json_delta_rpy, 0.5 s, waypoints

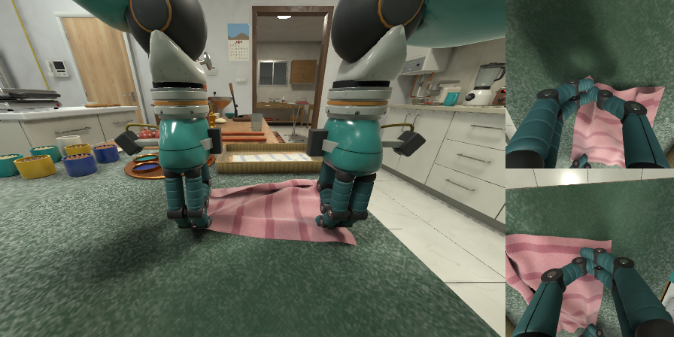R 393 -115 16, 1 -1 -100, -100 0 -1, 0, tips 0 5 138, 12 -5 143, -12 -5 143. L 401 80 16, 0 -1 -100, 100 0 0, 0, tips 0 5 141, 12 -3 143, -12 -2 144. Base. Head 0 22. Camera 190 0 181, 93 0 -38, 0 -100 0

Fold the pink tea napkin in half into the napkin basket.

{"right": {"position": {"x": -3.0, "y": -0.1, "z": 4.1}, "grip": 0.33, "thumb": {"thumb_x": 0.0, "thumb_y": -36.3, "thumb_z": 4.4}, "index": {"index_x": 0.0, "index_y": 32.7, "index_z": 5.7}, "middle": {"middle_x": 0.0, "middle_y": 32.7, "middle_z": 5.5}}, "left": {"position": {"x": 0.3, "y": 0.1, "z": -1.1}, "thumb": {"thumb_x": 0.0, "thumb_y": -21.1, "thumb_z": -13.3}, "index": {"index_x": 0.0, "index_y": 15.9, "index_z": -8.9}, "middle": {"middle_x": 0.0, "middle_y": 20.5, "middle_z": -11.3}}, "head": {"pan": 0.1, "tilt": -0.1}}
